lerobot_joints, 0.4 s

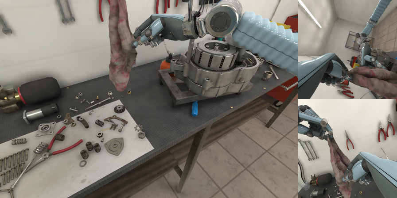R joints 50 77 -25 111 88 -40 67, 579 -134 1181, -5 83 -56, 100 6 0, 0, tips 18 74 126, 19 89 126, 7 69 67, -9 64 58, -22 62 51. L joints 96 33 -29 59 106 -70 -66, 615 -94 1326, 52 -32 -79, 20 95 -26, 0, tips 18 -82 125, 17 -97 128, 6 -58 80, -9 -58 63, -21 -61 52. Torso joints 392. Head -19 41. Camera 126 -27 1357, 71 -24 -66, -32 -95 0
{"right_j1.pos": 50.1, "right_j2.pos": 77.0, "right_j3.pos": -25.3, "right_j4.pos": 110.6, "right_j5.pos": 88.2, "right_j6.pos": -39.6, "right_j7.pos": 66.7, "right_grip.pos": 0, "right_thumb_x.pos": 17.6, "right_thumb_y.pos": 74.2, "right_thumb_z.pos": 126.4, "right_index_x.pos": 19.2, "right_index_y.pos": 88.8, "right_index_z.pos": 126.4, "right_middle_x.pos": 6.9, "right_middle_y.pos": 68.7, "right_middle_z.pos": 67.3, "right_ring_x.pos": -9.4, "right_ring_y.pos": 64.5, "right_ring_z.pos": 57.9, "right_little_x.pos": -21.9, "right_little_y.pos": 62.4, "right_little_z.pos": 50.6, "left_j1.pos": 95.7, "left_j2.pos": 33.4, "left_j3.pos": -28.7, "left_j4.pos": 59.5, "left_j5.pos": 106.4, "left_j6.pos": -70.0, "left_j7.pos": -65.9, "left_grip.pos": 0, "left_thumb_x.pos": 18.2, "left_thumb_y.pos": -82.1, "left_thumb_z.pos": 125.5, "left_index_x.pos": 17.4, "left_index_y.pos": -96.9, "left_index_z.pos": 128.2, "left_middle_x.pos": 5.8, "left_middle_y.pos": -58.4, "left_middle_z.pos": 80.2, "left_ring_x.pos": -9.5, "left_ring_y.pos": -57.6, "left_ring_z.pos": 63.2, "left_little_x.pos": -21.1, "left_little_y.pos": -61.2, "left_little_z.pos": 52.4, "t1.pos": 391.9, "pan.pos": -18.6, "tilt.pos": 41.3}

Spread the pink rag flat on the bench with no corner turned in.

{"right_j1.pos": 50.1, "right_j2.pos": 77.0, "right_j3.pos": -25.3, "right_j4.pos": 110.6, "right_j5.pos": 88.2, "right_j6.pos": -39.6, "right_j7.pos": 66.7, "right_grip.pos": 0, "right_thumb_x.pos": 17.9, "right_thumb_y.pos": 92.3, "right_thumb_z.pos": 118.8, "right_index_x.pos": 22.2, "right_index_y.pos": 69.2, "right_index_z.pos": 118.1, "right_middle_x.pos": 6.9, "right_middle_y.pos": 68.2, "right_middle_z.pos": 66.4, "right_ring_x.pos": -9.6, "right_ring_y.pos": 64.9, "right_ring_z.pos": 57.8, "right_little_x.pos": -20.9, "right_little_y.pos": 62.1, "right_little_z.pos": 51.1, "left_j1.pos": 95.7, "left_j2.pos": 33.4, "left_j3.pos": -28.7, "left_j4.pos": 59.5, "left_j5.pos": 106.4, "left_j6.pos": -70.0, "left_j7.pos": -65.9, "left_grip.pos": 0, "left_thumb_x.pos": 19.4, "left_thumb_y.pos": -102.3, "left_thumb_z.pos": 116.4, "left_index_x.pos": 22.4, "left_index_y.pos": -73.0, "left_index_z.pos": 118.5, "left_middle_x.pos": 6.4, "left_middle_y.pos": -58.1, "left_middle_z.pos": 75.0, "left_ring_x.pos": -9.9, "left_ring_y.pos": -57.6, "left_ring_z.pos": 62.8, "left_little_x.pos": -20.7, "left_little_y.pos": -60.9, "left_little_z.pos": 52.7, "t1.pos": 392.0, "pan.pos": -18.6, "tilt.pos": 41.3}
